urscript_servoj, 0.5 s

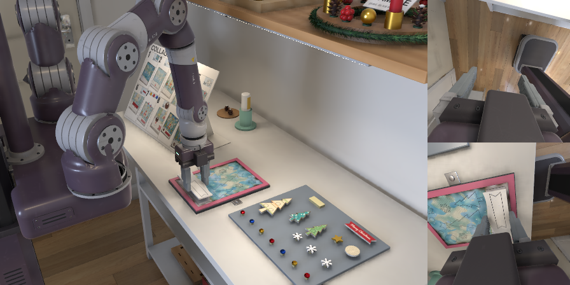R joints -25 27 32 111 1 10 114, 343 -58 819, 0 0 -100, -100 0 0, 45. L joints 79 9 28 125 0 18 -80, 110 448 901, 0 -1 -100, 0 -100 1, 94. Torso joints 687. Base. Camera -91 -960 1495, 42 77 -48, 87 -49 -3
servoj([-0.4278, 0.4786, 0.5546, 1.9293, 0.0181, 0.1747, 1.9814]) # right
rq_move(134) # right
servoj([1.3847, 0.1637, 0.4807, 2.1884, 0.0063, 0.3169, -1.3906]) # left
rq_move(0) # left
set_torso([0.687])
set_base([0.000, 0.000, 0.0000])

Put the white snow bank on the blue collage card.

servoj([-0.4292, 0.5107, 0.5688, 1.9114, 0.0179, 0.1471, 1.9741]) # right
rq_move(160) # right
servoj([1.3850, 0.1644, 0.4807, 2.1877, 0.0070, 0.3172, -1.3916]) # left
set_base([0.000, 0.000, 0.0002])
